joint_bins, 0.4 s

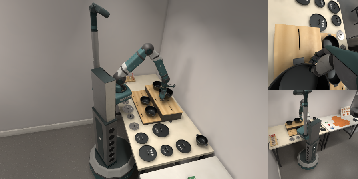R joints 26 34 116 31 133, 479 -186 150, 54 23 -81, -75 -29 -59, 3, tips 15 39 122, 23 56 124, 8 59 125. Torso joints 753. Base. Camera -614 -1013 1151, 53 63 -57, 79 -60 7

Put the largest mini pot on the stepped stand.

130 137 126 121 130 0 128 128 128 128 129 128 127 127 127 128 128 128 128
